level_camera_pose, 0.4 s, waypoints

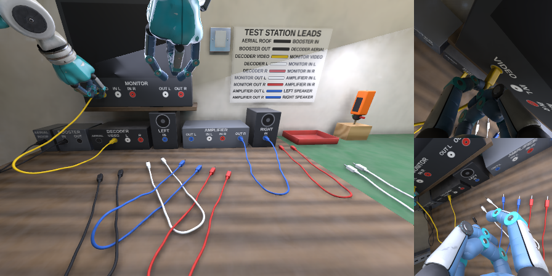R -70 -23 308, -26 76 60, 30 65 -70, 0, tips 0 17 97, 15 0 123, 0 -16 71, -15 0 123. L -362 30 474, -3 77 64, -3 -64 77, 0, tips 0 -17 96, 4 0 118, 0 16 71, -4 0 117. Base. Head 0 20. Camera 1060, 0 35 94, 100 0 0
R482494327474576560530565430000t500500500i500500500m500500500r500500500 L410507368497577564497436577000t500500500i500500500m500500500r500500500 B500500500 E500500

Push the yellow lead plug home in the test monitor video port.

Rt500507488m500499509 L410506368497577564497436577000t500493489i495500497m500501508r505500497 E497500
